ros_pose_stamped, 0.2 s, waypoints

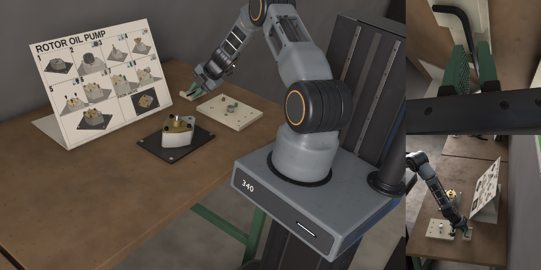R -128 -575 31, 13 -49 -86, -15 85 -51, 14. Base. Camera 832 405 737, -61 -58 -55, -74 66 11
pose: {position: {x: -0.1279, y: -0.5748, z: 0.0310}, orientation: {x: -0.089, y: 0.961, z: -0.260, w: 0.042}}
gripper: {position: 0.0144}
base: {forward: 0.0000, left: 0.0000, turn_left: 0.000}

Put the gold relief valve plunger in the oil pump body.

pose: {position: {x: -0.1294, y: -0.5719, z: 0.0425}, orientation: {x: -0.101, y: 0.961, z: -0.254, w: 0.040}}
gripper: {position: 0.0244}
base: {forward: -0.0001, left: 0.0000, turn_left: 0.000}
